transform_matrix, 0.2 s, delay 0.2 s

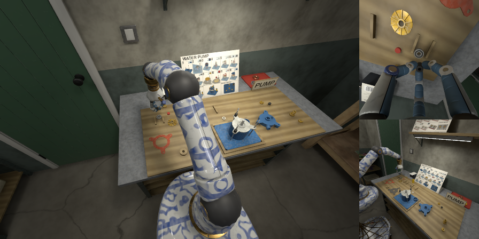R 624 107 100, 2 0 -100, 15 99 1, 11, tips 0 -12 147, 12 8 147, -11 7 146. Base. Camera 15 131 704, 62 -17 -77, -26 -97 0
matrix: -0.989 0.148 0.020 0.624 0.148 0.989 0.003 0.107 -0.019 0.006 -1.000 0.100; gripper: 0.011; thumb: 0.000 -0.012 0.147; index: 0.012 0.008 0.147; middle: -0.011 0.007 0.146
base: 0.000 0.000 0.000

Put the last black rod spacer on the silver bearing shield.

matrix: -0.989 0.149 0.012 0.573 0.149 0.989 -0.001 0.019 -0.012 0.001 -1.000 0.130; gripper: 0.000; thumb: 0.000 -0.003 0.142; index: 0.000 -0.002 0.140; middle: -0.002 0.001 0.141
